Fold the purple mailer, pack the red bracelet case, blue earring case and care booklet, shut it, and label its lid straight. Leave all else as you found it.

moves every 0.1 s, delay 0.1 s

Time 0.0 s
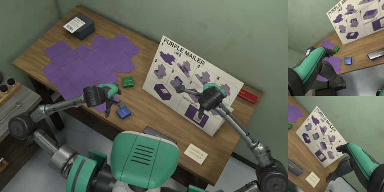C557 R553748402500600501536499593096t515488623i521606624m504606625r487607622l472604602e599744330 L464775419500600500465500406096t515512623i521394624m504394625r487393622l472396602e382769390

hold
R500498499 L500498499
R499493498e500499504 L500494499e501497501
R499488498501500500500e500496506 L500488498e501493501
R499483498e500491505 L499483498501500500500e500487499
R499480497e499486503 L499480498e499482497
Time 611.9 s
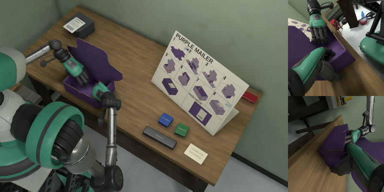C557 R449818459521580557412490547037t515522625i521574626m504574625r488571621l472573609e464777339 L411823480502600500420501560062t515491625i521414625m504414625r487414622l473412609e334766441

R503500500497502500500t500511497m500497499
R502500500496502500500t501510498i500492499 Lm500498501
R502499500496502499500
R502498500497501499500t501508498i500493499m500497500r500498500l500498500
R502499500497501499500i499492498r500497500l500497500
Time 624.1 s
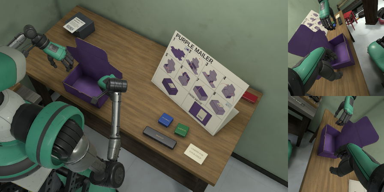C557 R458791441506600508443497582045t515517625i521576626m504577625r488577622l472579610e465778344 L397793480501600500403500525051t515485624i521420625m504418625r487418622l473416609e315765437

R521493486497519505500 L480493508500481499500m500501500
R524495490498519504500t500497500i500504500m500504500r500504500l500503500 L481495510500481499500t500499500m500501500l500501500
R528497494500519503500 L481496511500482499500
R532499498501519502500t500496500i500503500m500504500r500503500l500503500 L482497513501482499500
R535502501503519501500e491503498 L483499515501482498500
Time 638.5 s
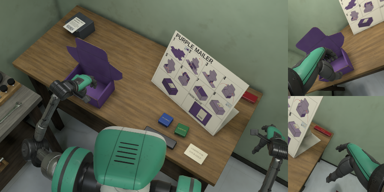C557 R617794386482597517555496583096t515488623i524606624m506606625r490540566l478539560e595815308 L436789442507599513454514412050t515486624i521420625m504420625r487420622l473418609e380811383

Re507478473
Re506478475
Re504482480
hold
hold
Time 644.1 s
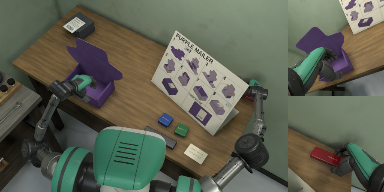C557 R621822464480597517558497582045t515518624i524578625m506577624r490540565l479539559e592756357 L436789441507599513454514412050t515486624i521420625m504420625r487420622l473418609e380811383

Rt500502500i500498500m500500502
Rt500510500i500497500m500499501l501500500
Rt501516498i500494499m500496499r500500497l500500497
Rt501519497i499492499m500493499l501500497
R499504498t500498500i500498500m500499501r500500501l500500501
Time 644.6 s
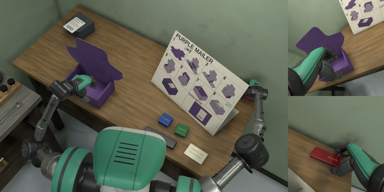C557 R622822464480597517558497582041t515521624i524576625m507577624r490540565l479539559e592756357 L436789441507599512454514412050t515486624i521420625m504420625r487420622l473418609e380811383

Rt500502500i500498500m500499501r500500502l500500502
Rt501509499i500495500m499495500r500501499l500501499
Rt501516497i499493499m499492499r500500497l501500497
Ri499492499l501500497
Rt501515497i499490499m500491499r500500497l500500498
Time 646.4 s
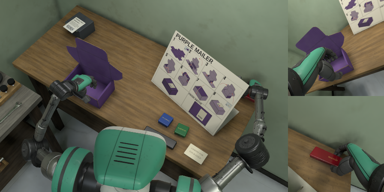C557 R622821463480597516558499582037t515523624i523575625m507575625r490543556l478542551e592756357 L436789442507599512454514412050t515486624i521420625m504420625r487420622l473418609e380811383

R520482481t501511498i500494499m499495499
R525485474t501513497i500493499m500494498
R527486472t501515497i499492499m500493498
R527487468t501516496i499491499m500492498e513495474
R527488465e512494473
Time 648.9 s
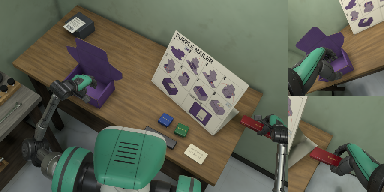C557 R622798400480597517558498582037t515523624i524574626m506575625r490543556l478542551e605792299 L436789442507599512454514412050t515486624i521420625m504420625r487420622l473418609e380811383

R485493471
R491496483
hold
hold
hold
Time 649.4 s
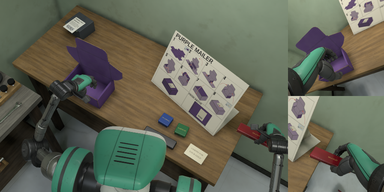C557 R617795390480597516558498582037t515523624i524574626m506575625r490543556l478542551e601802296 L436789442507599512454514412050t515486624i521420625m504420625r487420622l473418609e380811383

R500500500 L500500500
hold
Re498496497 L500501500e500498494
Le500497491
R500500499e496494495 Le500496490
Re496495495 Le501496490
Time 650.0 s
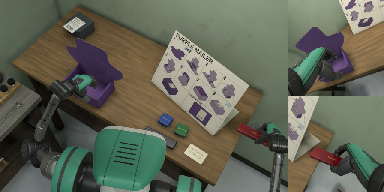C557 R617795390480597516557499582037t515523624i524574626m506575625r490543556l478542551e600800296 L436789442507599513454514412050t515486624i521420625m504420625r487420622l473418609e380810382

Re495493495 Le501495488
Re495491494 Le501493486
Re495490494 Le501492485
Re494489493 Le501491484
Re494488493 L500501500e501490483
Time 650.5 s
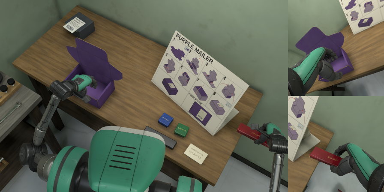C557 R617796390479597516557499582037t515523624i524574626m506575625r490543556l478542551e598796293 L436789442507599512454514412050t515486624i521420625m504420625r487420622l473418609e381807375

Re493487492 Le501489482
R500501499e493486492 Le501488481
Re493485492 Le501486481
Re493485493 Le501486482
Re493485494 Le502486483
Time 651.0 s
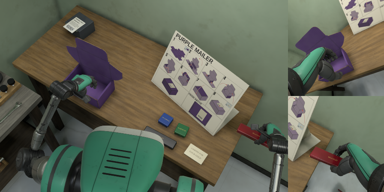C557 R617796390480597516557499582037t515523624i524574626m506575625r490543556l478542551e594788289 L436789442507599512454514412050t515486624i521420625m504420625r487420622l473418609e381801366

Re493485494 Le502486483
Re493485494 Le501484483
R499500499e493484494 Le501484484
Re493484495 L500500499e502484485
Re493485496 Le502484485
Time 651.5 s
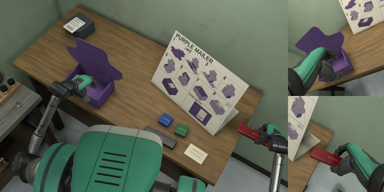C557 R617796390479597515557499582037t515523624i524574626m506575625r490543556l478542551e591780286 L436789442507599512454514412050t515486624i521420625m504420625r487420622l473418609e382792357

Re494484496 Le502483486
Re494484496 Le502483487
Re494485497 Le502483488
Re494485497 Le502483488
Re494484497 Le503483489
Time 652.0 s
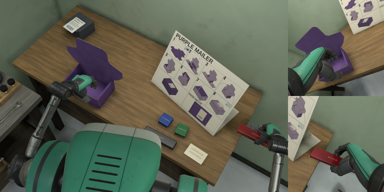C557 R617796390479597515557499582037t515523624i524574626m506575625r490543556l478542551e587772284 L436790442507599512454514412050t515486624i521420625m504420625r487420622l473418609e383783350

Re494484498 Le503483489
R500499499e494485498 L500499500e502482490
Re494485499 Le502482491
Re494486499 Le503484492
Re496488499 Le503487493
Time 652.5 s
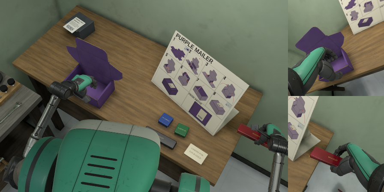C557 R617796390479597515558499582037t515523624i524574626m506575625r490543556l478542551e584763283 L436789442507599512454514412050t515486624i521420625m504420625r487420622l473418609e384774345

R499499500e497491500 Le502490495
Re497493500 L500499500e501491496
Re498493500 Le501492497
R500498500
Re499496500 L500499499e501496498
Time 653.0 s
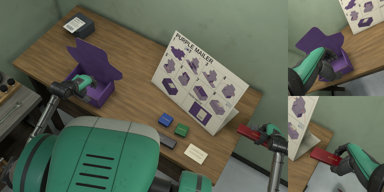C557 R617796390480597516558499582037t515523624i524574626m506575625r490543556l478542551e583758283 L436789442507599512454514412050t515486624i521420625m504420625r487420622l473418609e385768342

Le500497498
hold
hold
hold
hold
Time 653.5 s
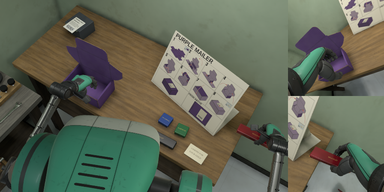C557 R617796390480597516558499582037t515523624i524574626m506575625r490543556l478542551e582757283 L436789441507599512454514412050t515486624i521420625m504420625r487420622l473418609e386767342

hold
R487496486
R474494472
R467494467501499500500
R465493470 L499499499
R461493478500498500500
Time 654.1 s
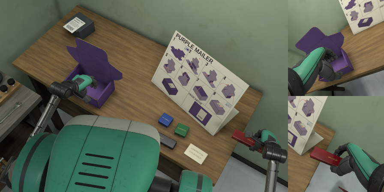C557 R608794381480597516557498582037t515523624i524574626m506575625r490543556l478542551e578757272 L436789441507599512454514412050t515486624i521420625m504420625r487420622l473418609e386767342

R458493488499496500500
R457493500499495501500
R456493508500494501500
R456493512500494501500
R459493513500494500500
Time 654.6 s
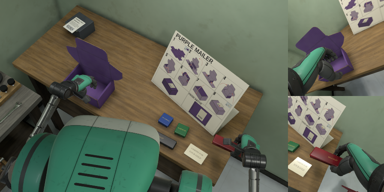C557 R586791377479597515552498586037t515523624i524574626m506575625r490543556l478542551e572759265 L436789441507599512454514412050t515486624i521420625m504420625r487420622l473418609e386767342

R475495509
R491497503
hold
hold
hold
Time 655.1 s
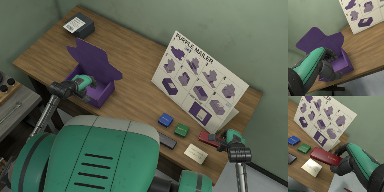C557 R575789380479597514547498588037t515523624i524574626m506575625r490543556l478542551e572761268 L436789441507599512454514412050t515486624i521420625m504420625r487420622l473418609e386767342

B501505499
B504514497
B507525495
B509535493
B512544491
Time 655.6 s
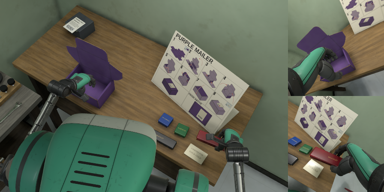C557 R572789382478596514548498588037t515523624i524574626m506575625r490543556l478542551e566761270 L433789444506599513453514413050t515486624i521420625m504420625r487420622l473418609e381767345

B514551489
B516557488
B517561487
B518564486
B518566486
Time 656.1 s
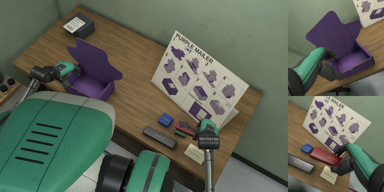C557 R549789393479597515551498586037t515523624i524574626m506575625r490543556l478542551e540761282 L414789461507599512450514415050t515486624i521420625m504420625r487420622l473418609e358767365

B518566487
B517563487
B516558487
B515553489
B513546491
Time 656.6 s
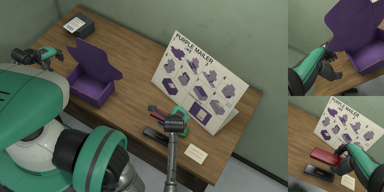C557 R523789409480597516556498583037t515523624i524574626m506575625r490543556l478542551e509761297 L391789483508599512446514417050t515486624i521420625m504420625r487420622l473418609e331767389

B510537492
B507528494
B504518496
B502508498
hold
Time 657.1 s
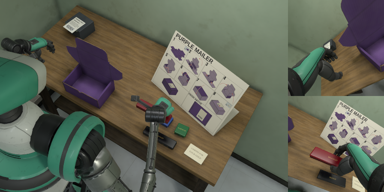C557 R510789417481597516558498582037t515523624i524574626m506575625r490543556l478542551e493761306 L379790496509599511444514419050t515486624i521420625m504420625r487420622l473418609e318767403

hold
R501500500
hold
Rt500515497i499491498
hold
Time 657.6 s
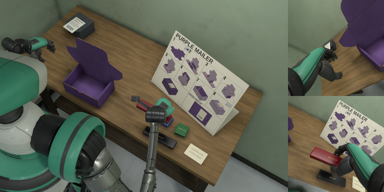C557 R510789417480597516558498582037t515523624i524574626m506575625r490543556l478542551e493761306 L380789495508599512443514419050t515486624i521420625m504420625r487420622l473418609e317767403

hold
hold
R480498508 L487500500498507502500
R458496516 L474500501496513504500
R448494520500499500500 L467500501496516504500
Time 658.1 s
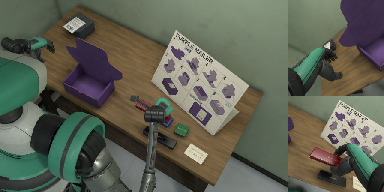C557 R507789418480597516558498582037t514522624i523574625m506575625r490543556l478542551e492762307 L378789495507599510440512421050t515486624i521420625m504420625r487420622l473418609e316766403

R448494520t502516496i499492498 L467500501496516504500
R450495519 L468499501495516504500
R451496518 L472498500495515504500
R451496520 L483499500497509503500
R452498522500499501500
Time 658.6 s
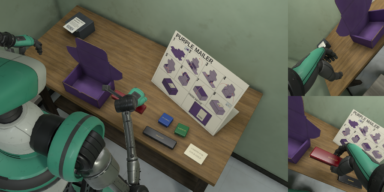C557 R480786429480597516557498582037t515522624i523574625m506575625r490543556l478542551e487770320 L361789495501600501419501441050t515486624i521420625m504420625r487420622l473418609e306757408

R453500525 L499500500500500500500
R455502528
R457504530501499500500
R458506532
R458507533e484501538
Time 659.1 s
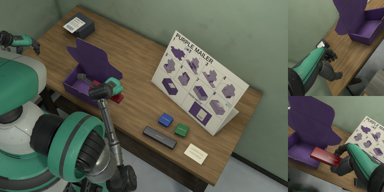C557 R455787443479597516556498583037t515522624i523574625m506575625r490543556l478542551e475777340 L360789495500600500418500443050t515486624i521420625m504420625r487420622l473418609e306756408

R459507533500499501500e498494543
R460507533e506488546
R463506531e505485544
R477503519e502489528
R493501506
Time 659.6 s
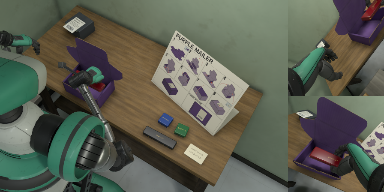C557 R433791460479597515555499583037t515522624i523574625m506575625r490543556l478542551e473773363 L360789495500600500418500443050t515486624i521420625m504420625r487420622l473418609e306756408

R500500500
hold
R501502500
R498514503
R495528505
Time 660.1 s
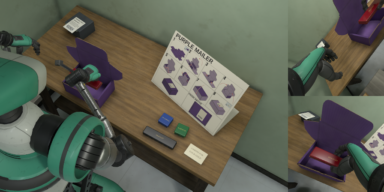C557 R431792462479596516555499583037t515522624i523574625m506575625r490543556l478542551e473772365 L360789495500600500418500443050t515486624i521420625m504420625r487420622l473418609e306756408

R493534506
R493533505
R496531504
R498530501
R499529500e500501497
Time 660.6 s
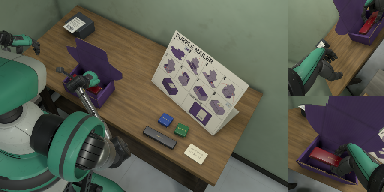C557 R429808465479596515555499583037t515522624i523574625m506575625r490543556l478542551e469774364 L360789495500600500418500443050t515486624i521420625m504420625r487420622l473418609e306756408

R500527499
R501521500
R500515499
R500507500
hold
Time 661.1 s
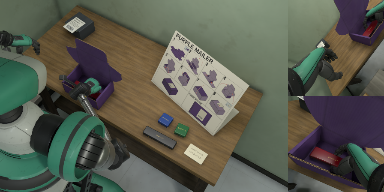C557 R429821465478596516555499583037t515522624i523574625m506575625r490543556l478542551e469774362 L360789495500600500418500443050t515486624i521420625m504420625r487420622l473418609e306756408

hold
R500500500500500499500t501512497i500494499m500494498
Rt500504500i500498500m500498500
Rt500499500i500501500m500501500
R499500499t500499500i500502500m500502500
Rt500499500i500502500m500502500
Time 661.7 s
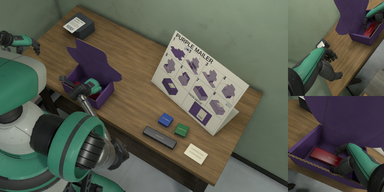C557 R429821465479597516555498583040t515520625i523575625m506575625r490543556l478542551e468774362 L360789495500600500418500443050t515486624i521420625m504420625r487420622l473418609e306756408

hold
R500500500t500498500i500502500m500503500
Rt500497500i500501500m500504501
Rt500497500
Rt500497500m500503501
Rm500503500
Rt500497499m500503500
R500498500m500503500
R500486500
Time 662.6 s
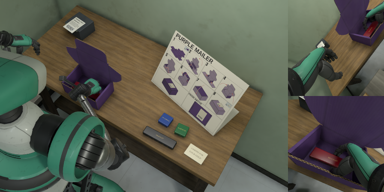C557 R428822465479597516555498583047t515516624i523577625m507580624r490543556l478542551e468774362 L360789495500600500418500443050t515486624i521420625m504420625r487420622l473418609e306756408

R500473500t501500500m500499500
R501465499m500496500
R502461499t500500501r500499502l500499501e506497505
R503456496i500501500r500498506l501498505e508496506
R507455490t500498500i500503500m500502500r500499504l500499504e510496503
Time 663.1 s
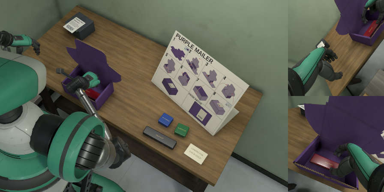C557 R429805465479596516555498583047t515515624i523577625m506578625r490542557l478541552e470774363 L360789495500600500418500443050t515486624i521420625m504420625r487420622l473418609e306756408

R520463482499497498500m500502501r500497504l500499502
R532474475498495497500t500497500i500503500m500503501r500498504l501498503
R540485471497494496500
R543491470497494495500t500498500i500502500m500502500
R544495470496494495500t500498500i500503500m500503500r500500502l500500501
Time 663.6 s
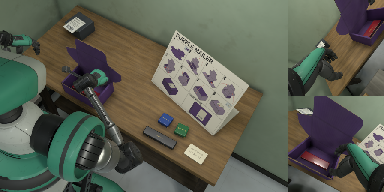C557 R443790453483598513549497587054t515512624i523581625m507581625r490539564l479538557e481772358 L360789495500600500418500443050t515486624i521420625m504420625r487420622l473418609e306756408

R544495470496494495500e537486469
R544495470497494495500t500497500i500503500m500503500r500501501l500501501e538482467
R541495471497494496500r500501501
R525496482498496497500l500501501
R509498494
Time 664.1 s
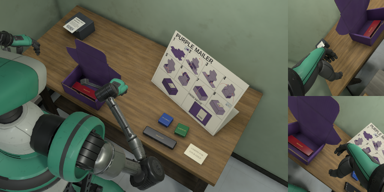C557 R465788437490599506540498592061t515509624i523585625m507585625r490540566l479539559e500764340 L360789495500600500418500443050t515486624i521420625m504420625r487420622l473418609e306756408

hold
hold
hold
hold
R520503494499503497500t500497500i500502500m500503500
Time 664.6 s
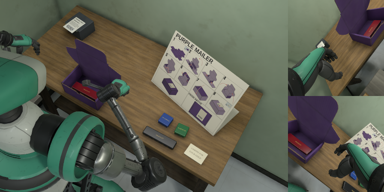C557 R466788437491599506539498592061t515509624i523585625m507585625r490540566l479539559e501763339 L360789495500600500418500443050t515486624i521420625m504420625r487420622l473418609e306756408

R539506490498506494500m500502500
R547507488498508493500t500496500i500504500m500504500
R547507488498508492500t500498500i500502500m500502500
R547507488498507491500t500496500i500504500m500504500
R546507488497507492500t500498500i500502500m500502500
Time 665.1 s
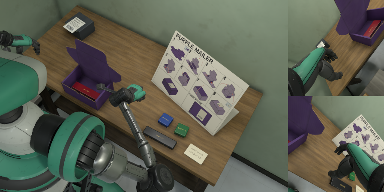C557 R487791431503600503549496587069t515505624i524589625m507589625r490540566l479539559e507758331 L360789495500600500418500443050t515486624i521420625m504420625r487420622l473418609e306756408

R546507488497507492500t500496500i500505500m500504500e512483487
R546507488498508492500i500502500m500502500e511483488
R546506488498508491500t500495500i500504500m500504500e509484489
R543506488498507492500i500503500
R527504493499504495500
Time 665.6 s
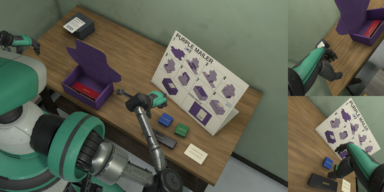C557 R512794425518598497560492580080t515499624i524594625m507594625r490540566l479539559e513749324 L360789495500600500418500443050t515486624i521420625m504420625r487420622l473418609e306756408

hold
hold
R499499500
R500503501499500500500t500503500i500498500m500498500
R504520504495498498500t501508501i500496501m500496500r500500499
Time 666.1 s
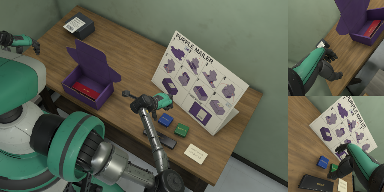C557 R517795423520598496561490578083t515498624i524596625m507595625r490540566l479539559e514747322 L360789495500600500418500443050t515486624i521420625m504420625r487420622l473418609e306756408

R506538508491496496500t500502500i500498500m500498500r499500500
R506543509491496496500t500505500i500497500m500498500
R505538508493497497500t500514500i500493500m499493499r500500497l500500498
R503529504t500501500i501500500m500499500r501500500l501500500
R501522502499499499500t500496500i500501500m500501500
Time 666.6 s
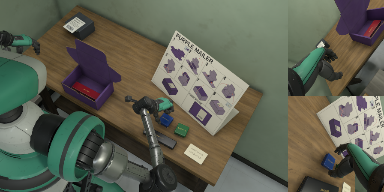C557 R520814427526595484557498582063t515510625i524588626m506588625r490540565l478539558e509755329 L360789495500600500418500443050t515486624i521420625m504420625r487420622l473418609e306756408

R500520500l500500501
R500518501
R500511500
hold
hold
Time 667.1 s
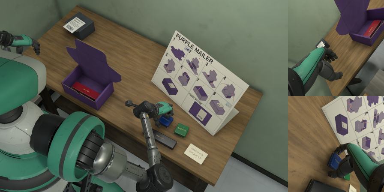C557 R521822427526595484557498582072t515503625i524591626m506591625r491540566l479539559e506758331 L360789495500600500418500443050t515486624i521420625m504420625r487420622l473418609e306756408

hold
Ri500499500m500497500
Ri500501500m500499500
Rt500506500i500497500m500496500r499500499l500500499
Rt500502500m500499500r499500500l501500500
Rt500503500i500498500m500497500
Rt500499500m500501500l500500501
Rt500503500i500499500m500498500l500499500
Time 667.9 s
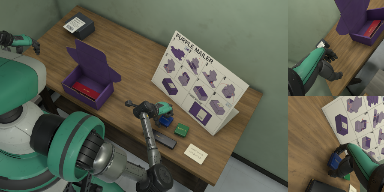C557 R520822427526595484557498582066t515507625i524588626m506587625r490540566l479539559e506758331 L360789495500600500418500443050t515486624i521420625m504420625r487420622l473418609e306756408

Rt500499500l500500501
Rt500501500l501500500
Rt500507500i500496500m500496500r500500498l500501498
Rt500498500i500501500m500499500r501500500l501500500
Rt500504500i500497500m500497500r500500499l500500499
Rt500500499m500499500r500500501l500500501
Rt500500499i500500499
Rt500506499i500497499m500496499r500500499l500500499
